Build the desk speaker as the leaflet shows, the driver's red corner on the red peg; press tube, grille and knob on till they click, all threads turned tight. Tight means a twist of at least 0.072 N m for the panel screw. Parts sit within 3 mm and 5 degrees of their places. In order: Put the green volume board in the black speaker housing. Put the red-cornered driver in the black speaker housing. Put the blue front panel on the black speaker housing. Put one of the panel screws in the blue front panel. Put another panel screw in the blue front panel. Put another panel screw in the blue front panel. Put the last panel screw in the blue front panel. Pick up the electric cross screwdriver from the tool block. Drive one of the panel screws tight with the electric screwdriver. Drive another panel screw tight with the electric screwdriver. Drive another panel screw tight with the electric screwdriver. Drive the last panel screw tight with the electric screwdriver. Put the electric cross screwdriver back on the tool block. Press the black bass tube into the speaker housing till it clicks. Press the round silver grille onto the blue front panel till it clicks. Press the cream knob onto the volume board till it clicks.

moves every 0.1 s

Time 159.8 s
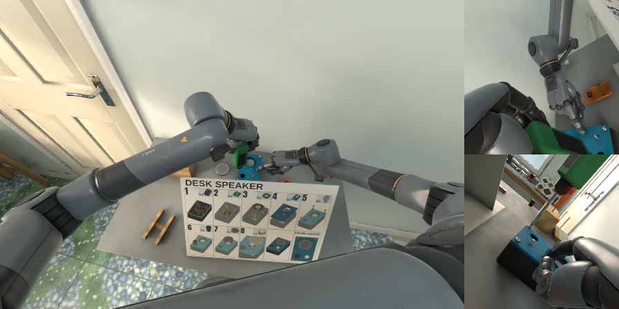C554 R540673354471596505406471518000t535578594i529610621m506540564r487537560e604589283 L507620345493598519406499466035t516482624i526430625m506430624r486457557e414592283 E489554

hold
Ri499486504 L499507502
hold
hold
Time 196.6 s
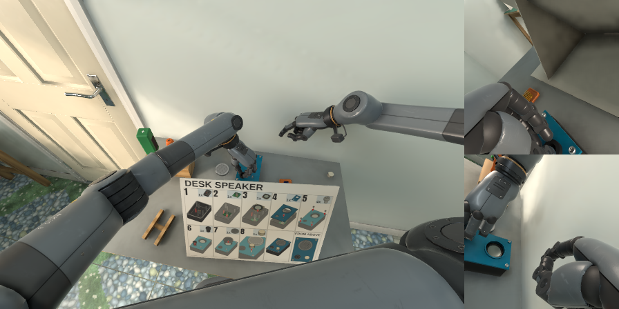C554 R558634361500600500423500563000t535578594i529610621m506540564r487537560e617546281 L510662348500600500410500543002t518461622i524443624m506443624r487460566e443590291 E489554

Lt500497499i500503499m500502499r500499500
Lt501487495i499508497m500507497r500500498
Lt500499500i500501500m500501500r500501500
Lt499505502m500498502
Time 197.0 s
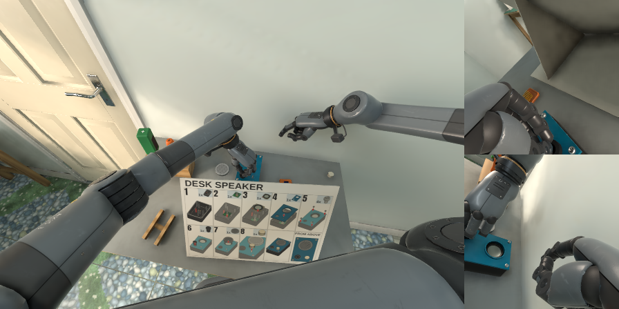C554 R558634361500600500423500563000t535578594i529610621m506540564r487537560e618546281 L510662348500600500410500543000t517459622i524444624m506445623r487460566e444590291 E489554

L500503500t500504502i500498501m500497502r500500501
L500506500t500504501i500499501m500498501
L500507499
L500507499
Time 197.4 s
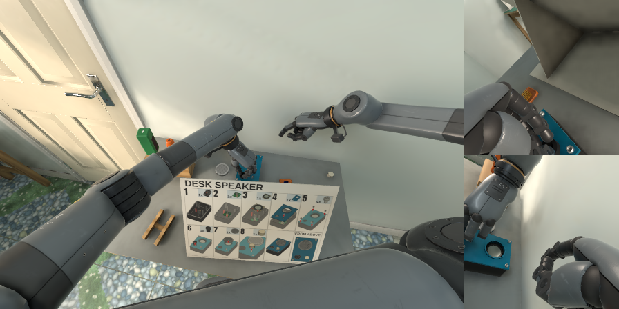C554 R558634361500600500423500563000t535578594i529610621m506540564r487537560e617547281 L510664348500600500410500543003t517464623i524444624m506443624r487460566e445590291 E489554

L500508500i500499500
L499508500500500500500
L499509500i500497500
L498509500i500496501
